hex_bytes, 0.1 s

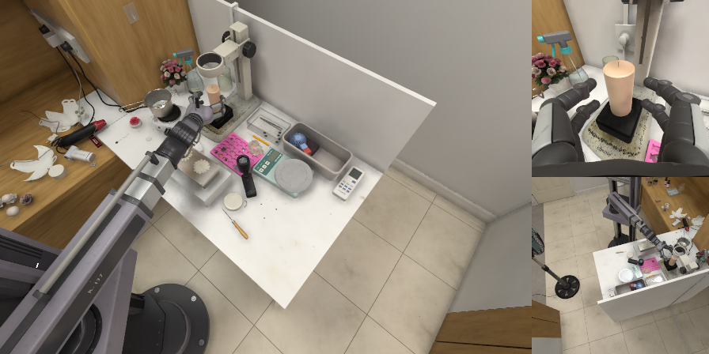R -210 725 754, 21 29 93, 98 1 -22, 66, tips 19 -41 147, 18 41 146, -18 41 146, -18 -41 147. Camera 886, 0 87 50, 100 0 0

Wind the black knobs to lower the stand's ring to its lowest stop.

80388078D84681691378E800800800800800800800800800800800800
